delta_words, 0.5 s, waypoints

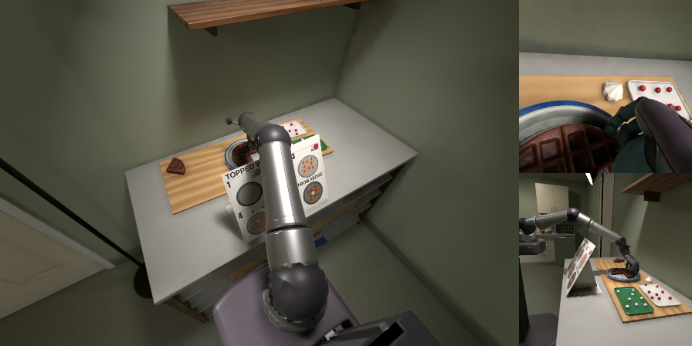R -33 758 839, -3 100 -8, 33 9 94, 35, tips 15 12 124, 15 79 125, 6 45 64, -10 42 57, -22 41 51. Base. Camera 806, 0 76 65, 100 0 0

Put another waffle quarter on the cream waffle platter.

R right 1 down 3 near 1 open 1t500498500i500502500m500500500r500500500l500500500 B500500500
